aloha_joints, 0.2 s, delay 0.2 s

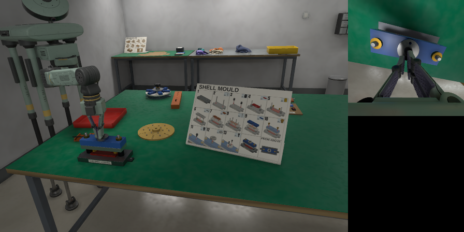R joints 49 98 -87 46 -87 97 -125, 844 -294 131, 0 -1 -100, 84 55 0, 6. Torso joints 610. Base. Camera 1608 -820 552, -53 76 -38, 83 56 -5
[0.847, 1.703, -1.519, 0.801, -1.517, 1.697, -2.189, 0.05, 0.610, 0.000, 0.000, 0.000]

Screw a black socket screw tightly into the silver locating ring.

[0.840, 1.694, -1.512, 0.792, -1.528, 1.705, -1.221, 0.07, 0.609, 0.000, 0.000, 0.000]
